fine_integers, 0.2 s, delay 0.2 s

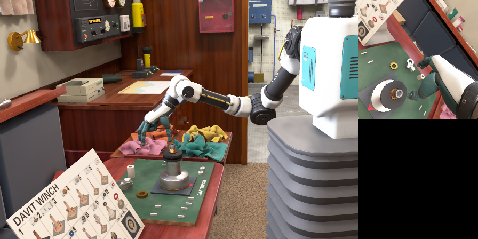R 485 -381 201, 1 -1 -100, 99 13 1, 84, tips 15 -3 124, 23 96 126, 6 96 125, -10 41 65, -21 39 59. Base. Camera 478 971 677, -6 -96 -28, -100 7 -4
48510,-38065,20065,20600,23565,26,8377,1518,-272,12438,2347,9601,12564,605,9609,12546,-988,4075,6535,-2115,3895,5930,0,0,0

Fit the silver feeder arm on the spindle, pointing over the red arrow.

57123,-37068,15595,20469,23765,-91,8371,1521,-335,12442,2353,9606,12562,605,9590,12546,-989,3976,6578,-2084,3898,5930,-11,2,-2
